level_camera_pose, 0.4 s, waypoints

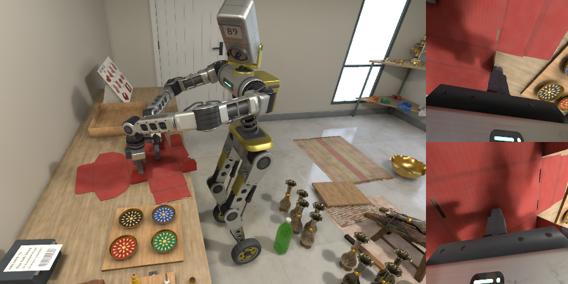R -248 690 965, 18 88 -44, 36 -48 -80, 0. L -281 634 784, 0 100 -1, 38 0 -93, 0. Base. Camera 706, 2 53 85, 100 -3 0
R438673491518588456536452420000 L430658446500600499538500407000 B500500500

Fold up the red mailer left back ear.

R439675491519588457536453419000 L425670458500600500538500407000
